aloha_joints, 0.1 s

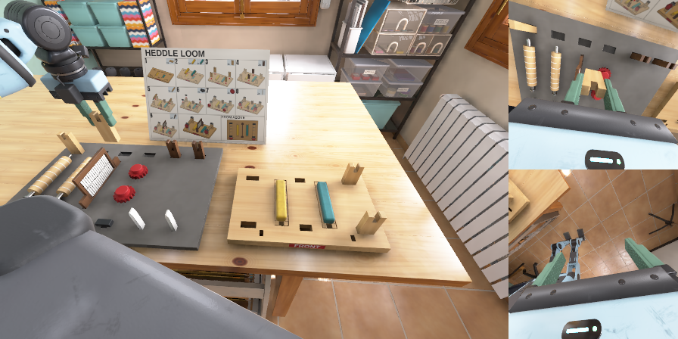R joints 15 114 25 122 -58 95 -141, 326 -378 270, 0 0 -100, 0 -100 0, 110. L joints 132 83 -100 91 90 -99 28, 420 579 178, 9 5 -100, 35 -93 -1, 35. Torso joints 472. Base. Head 24 45. Camera 144 33 474, 65 29 -71, 40 -91 0
[2.297, 1.457, -1.753, 1.587, 1.564, -1.721, 0.484, 0.32, 0.259, 1.992, 0.443, 2.125, -1.012, 1.650, -2.460, 1.00, 0.472, 0.000, 0.000, 0.000, 0.416, 0.784]

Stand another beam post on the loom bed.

[2.255, 1.454, -1.729, 1.790, 1.598, -1.705, 0.692, 0.00, 0.260, 1.991, 0.443, 2.125, -1.012, 1.651, -2.460, 1.00, 0.472, 0.000, 0.000, 0.000, 0.416, 0.784]
